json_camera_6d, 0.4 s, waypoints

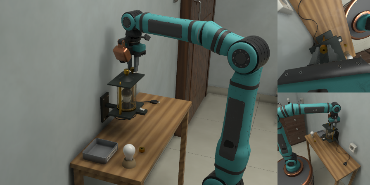R -28 -112 1751, -2 91 42, 81 26 -53, 24. Camera 1662, 1 -91 -41
{"arm": {"position": [-0.028, -0.112, 1.751], "rotation": [0.592, -0.327, 0.737, 0.806, 0.259, -0.533], "gripper": 0.024}}

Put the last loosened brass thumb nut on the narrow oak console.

{"arm": {"position": [-0.028, -0.112, 1.752], "rotation": [-0.390, -0.383, 0.837, 0.921, -0.147, 0.362], "gripper": 0.000}}
